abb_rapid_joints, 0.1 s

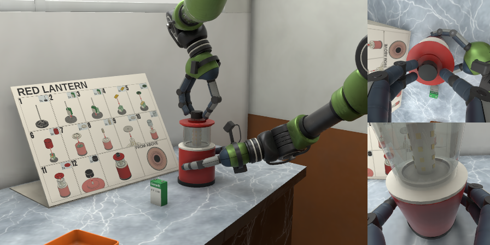R joints 7 0 55 96 -58 -21, 570 -144 716, 93 19 -31, 20 -98 0, 89, tips 0 -53 146, 12 53 146, -12 53 146. L joints -34 50 31 23 -105 44, 575 -142 851, 12 2 -99, -98 -17 -12, 35, tips 0 27 145, 12 -25 147, -12 -26 146. Torso joints 647. Base. Camera -336 787 1095, 70 -68 -21, -69 -72 0
T_ROB_R: MoveAbsJ [6.8,0.1,54.9,95.7,-57.6,-21.0], vmax, fine, tool0;
T_ROB_R: g_MoveTo 88.7;
T_ROB_R: Set_thumb [0.0,-52.7,145.5];
T_ROB_R: Set_index [11.5,52.9,146.0];
T_ROB_R: Set_middle [-11.5,53.3,146.4];
T_ROB_L: MoveAbsJ [-33.6,49.9,30.6,22.6,-104.6,44.3], vmax, fine, tool0;
T_ROB_L: g_MoveTo 35.2;
T_ROB_L: Set_thumb [0.0,26.8,145.0];
T_ROB_L: Set_index [11.5,-25.4,146.6];
T_ROB_L: Set_middle [-11.5,-25.7,146.3];
Set_torso [646.9];
Set_base [0.0,0.0,0.0];

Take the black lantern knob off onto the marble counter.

T_ROB_R: MoveAbsJ [6.9,0.1,54.7,95.8,-57.7,-21.2], vmax, fine, tool0;
T_ROB_R: g_MoveTo 73.8;
T_ROB_R: Set_thumb [0.0,-17.7,141.5];
T_ROB_R: Set_index [11.5,25.5,144.3];
T_ROB_R: Set_middle [-11.5,24.5,144.7];
T_ROB_L: MoveAbsJ [-33.6,49.9,30.5,22.6,-104.5,44.4], vmax, fine, tool0;
T_ROB_L: g_MoveTo 27.5;
T_ROB_L: Set_thumb [0.0,23.3,145.0];
T_ROB_L: Set_index [11.5,-21.0,146.6];
T_ROB_L: Set_middle [-11.5,-22.3,146.3];
Set_base [0.1,-0.2,0.0];
